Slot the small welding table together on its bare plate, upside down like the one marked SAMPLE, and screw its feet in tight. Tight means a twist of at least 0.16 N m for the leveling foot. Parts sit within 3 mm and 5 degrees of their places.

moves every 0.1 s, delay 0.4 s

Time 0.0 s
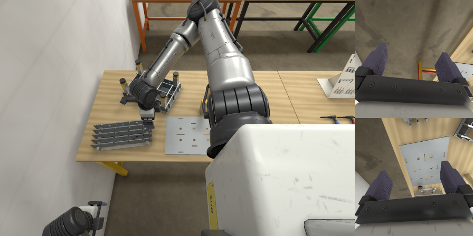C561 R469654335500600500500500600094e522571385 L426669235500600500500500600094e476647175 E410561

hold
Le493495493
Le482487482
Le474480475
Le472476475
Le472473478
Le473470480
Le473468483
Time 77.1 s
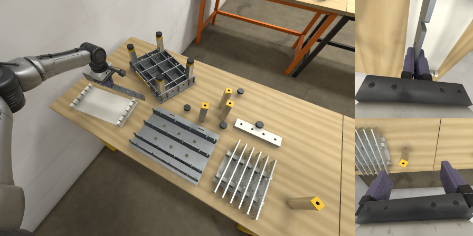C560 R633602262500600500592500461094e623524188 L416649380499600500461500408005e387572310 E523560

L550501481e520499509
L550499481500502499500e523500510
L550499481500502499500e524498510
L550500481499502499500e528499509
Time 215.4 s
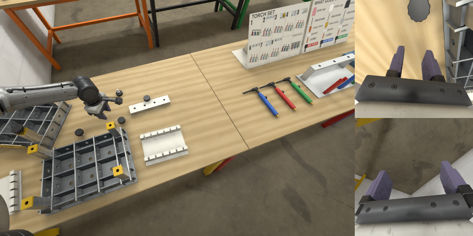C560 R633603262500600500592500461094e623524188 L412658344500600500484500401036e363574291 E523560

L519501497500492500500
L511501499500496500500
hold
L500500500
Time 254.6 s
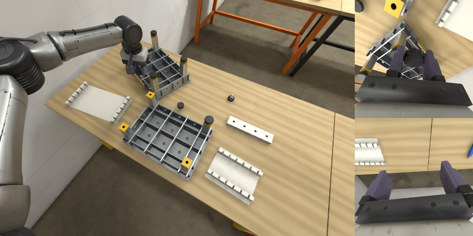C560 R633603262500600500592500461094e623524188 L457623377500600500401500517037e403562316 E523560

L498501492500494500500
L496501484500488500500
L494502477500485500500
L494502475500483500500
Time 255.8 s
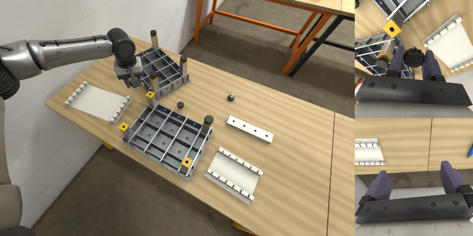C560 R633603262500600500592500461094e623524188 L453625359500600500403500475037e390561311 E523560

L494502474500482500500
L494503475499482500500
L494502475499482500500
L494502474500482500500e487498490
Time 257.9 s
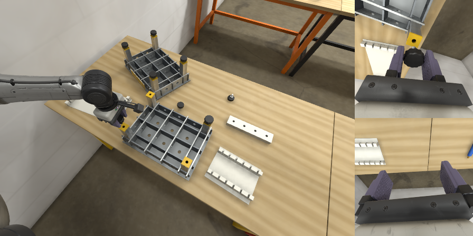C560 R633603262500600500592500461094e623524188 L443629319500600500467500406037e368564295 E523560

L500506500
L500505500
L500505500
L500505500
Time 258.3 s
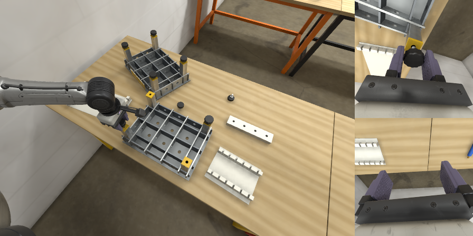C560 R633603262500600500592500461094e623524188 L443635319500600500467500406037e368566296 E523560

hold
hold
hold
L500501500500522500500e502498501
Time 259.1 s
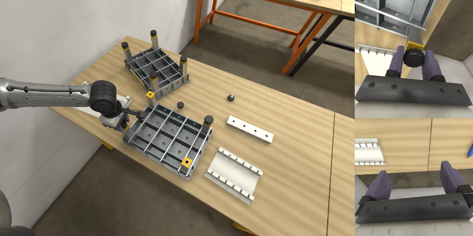C560 R633603262500600500592500461094e623524188 L443638319500600500463500407037e369567296 E523560

L499501499499554500500
L500501499499553500500
L500501499499553500500e501496501
L500501499499553500500
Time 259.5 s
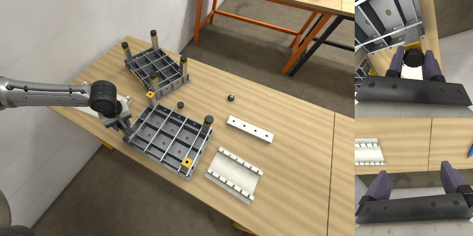C560 R633603262500600500592500461094e623524188 L443638319499600500409500459037e369566297 E523560

L500501499499554500500
L499501499499554500500
L499501499500549500514e501497500
L500501499500531500509
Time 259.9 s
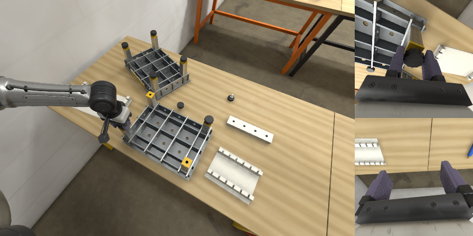C560 R633603262500600500592500461094e623524188 L443639319500600500407500536037e369566297 E523560

hold
L500501500499502500500
hold
hold
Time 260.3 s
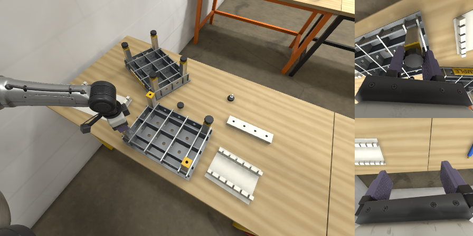C560 R633603262500600500592500461094e623524188 L443638319500600501455499590037e369565297 E523560

L500500500500496500500
L500500500500477500500
L500500500500456500500
L500500500500447501500
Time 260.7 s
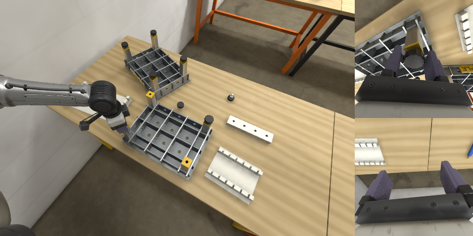C560 R633603262500600500592500461094e623524188 L443638319500600500460500592046e370564297 E523560

L500500500500445501500e499501500
L500500500501444500500
L500500500501445500500e498499499
L500500499500445500500
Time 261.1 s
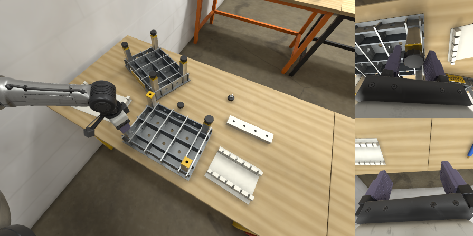C560 R633603262500600500592500461094e623524188 L443638319500600500425500566046e369565297 E523560

L501500500500445500500
L500500500500445500500
L500500500500445500500e500499500
L500500500500445500500
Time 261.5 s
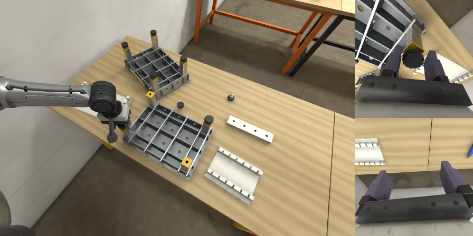C560 R633603262500600500592500461094e623524188 L443638319500600500400500490046e369566297 E523560

L500500500501445500500
L500500500500445500500
L500500500500445500500e500499500
L500500500500445500500
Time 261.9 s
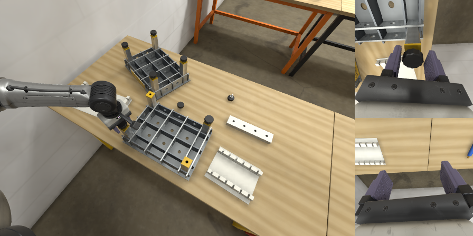C560 R633603262500600500592500461094e623524188 L443639319500600500440500420046e369567297 E523560

L500500500500445500500
L500500500500445500500
L500500500500444500500
L500500500500444500500e501500500
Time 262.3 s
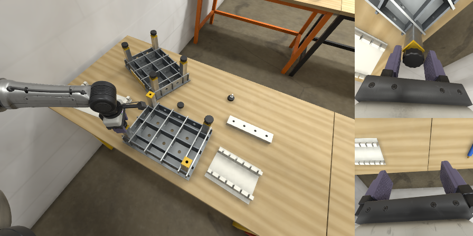C560 R633603262500600500592500461094e623524188 L443639319500600500517500401046e369567296 E523560

L500500500500445500500
L500500500500446500500
Re499500500 L500500500500445500500e500501500
L500500500500445500500
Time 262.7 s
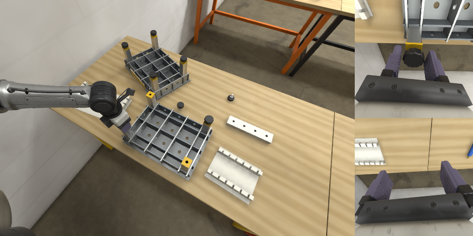C560 R633603262500600500592500461094e623524188 L443639319500600500584500446046e369569296 E523560

L500500500501445500500
L500500500500445500500
L500500500500445500500e500500501
L500500500500445500500
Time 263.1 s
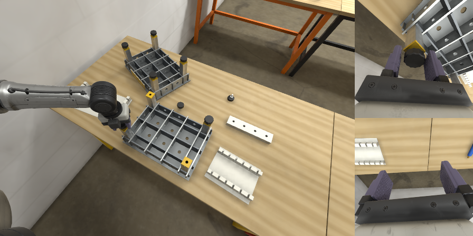C560 R633603262500600500592500461094e623524188 L443639319500600500597500525046e369569296 E523560

L500500500501448500500
L500501500500467500500
L500500500
hold
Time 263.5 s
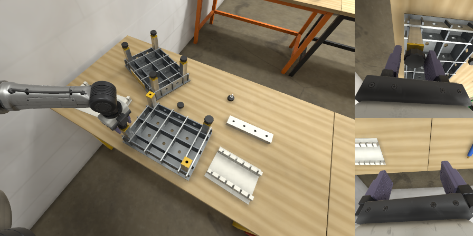C560 R633603262500600500592500461094e622524188 L443639319500600500548500588046e368570296 E523560

L500500500500500500460
L500500500500500500460
L500500500500500500460
L500500500500500500460
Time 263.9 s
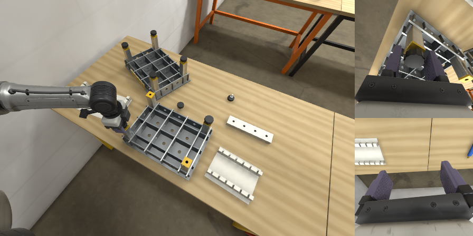C560 R633603262500600500592500461094e622524188 L443639319500600500510500599046e368570296 E523560

L500500500500500500490
L500500500500500500490
L500500500500500500490
hold
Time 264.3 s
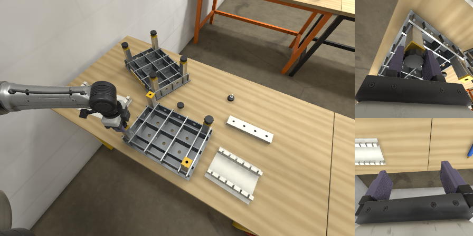C560 R633603262500600500592500461094e622524188 L443639319500600500510500599037e368570296 E523560

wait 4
L500500500500523500500e501497502
L500500500500546500500
L500500499500555500500
L500500499500555500500e500498501
L500500499500555500500
L500500500499555500500
Re499500500 L500500500499555500500e501497501
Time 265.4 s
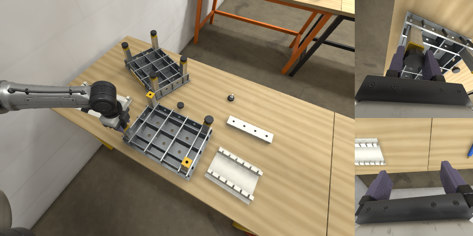C560 R633603262500600500592500461094e622524188 L443639319500600500542500591036e368570296 E523560

L500500499499555500500
L500500499500556500500
L500500499500556500500
Re500501500 L500500500499555500500e502497502
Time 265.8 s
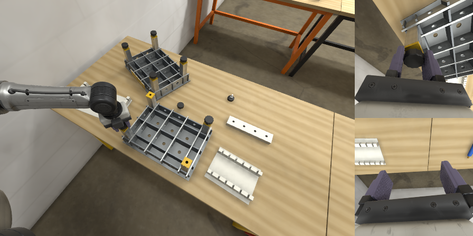C560 R633603262500600500592500461094e622524188 L443639319500600500595500531036e368570296 E523560

L500500500499555500500
L500500500499555500500
L500500499500555500500e500497500
Re501502499 L501500499499555500500
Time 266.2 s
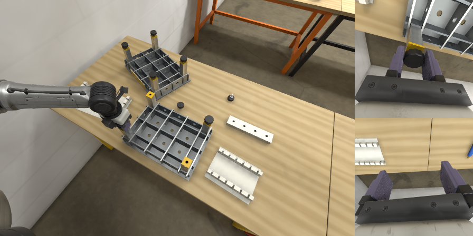C560 R633603262500600500592500461094e622523188 L443639319500600500592500460036e368569296 E523560

L501500499499555500500
L500500499499555500500
L500500499499555500500e502496501
L500500499499556500500
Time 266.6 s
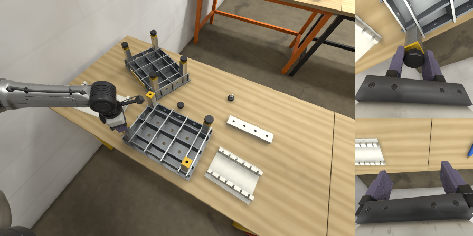C560 R633603262500600500592500461094e622523188 L443639319500600501524501403036e369567296 E523560

L500500499499556500500
L500500499499555500500
L500500499499555501500e500495501
L499500499499555501500
